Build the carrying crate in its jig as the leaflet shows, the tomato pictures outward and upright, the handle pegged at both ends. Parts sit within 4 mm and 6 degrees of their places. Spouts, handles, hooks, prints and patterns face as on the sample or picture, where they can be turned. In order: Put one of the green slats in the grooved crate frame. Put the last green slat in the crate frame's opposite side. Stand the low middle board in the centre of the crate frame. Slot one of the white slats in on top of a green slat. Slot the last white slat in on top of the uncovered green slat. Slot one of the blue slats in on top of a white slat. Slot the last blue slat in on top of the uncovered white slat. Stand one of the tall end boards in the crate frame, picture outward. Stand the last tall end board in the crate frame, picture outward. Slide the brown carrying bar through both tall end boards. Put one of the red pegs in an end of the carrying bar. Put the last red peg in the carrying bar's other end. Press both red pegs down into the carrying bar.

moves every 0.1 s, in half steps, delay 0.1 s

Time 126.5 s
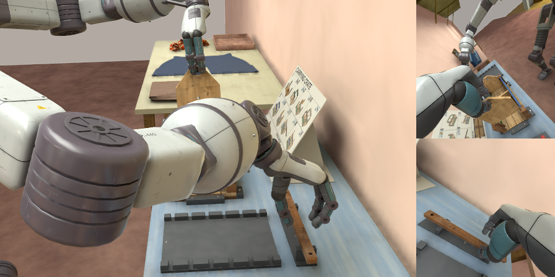C523 R545636469506600499600494505034t522531653i530585655m505585654e465558366 L488582581508600494499506600002t522453653i530431654m506431654e384552640

L502514501
L497508501
L494504498
L494502498
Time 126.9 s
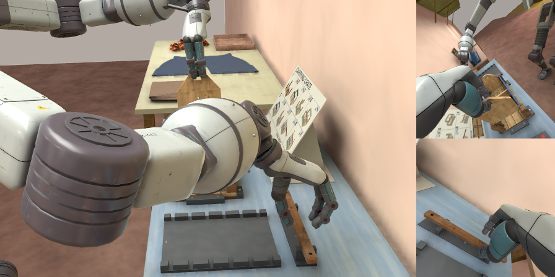C523 R545636469506600499600494505034t522531653i530585655m505585654e465558366 L488584581508600494499506600002t522453653i530431654m506431654e384553640

hold
L500506500
L502508501
L511510502499500504500
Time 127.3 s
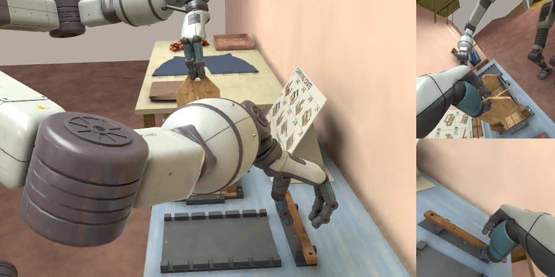C523 R545636469506600499600494505034t522531653i530585655m505585654e465558366 L488585581508600494499506600002t522453653i530431654m506431654e383553640

L518506502499500509500
L516502498500500507500
hold
hold
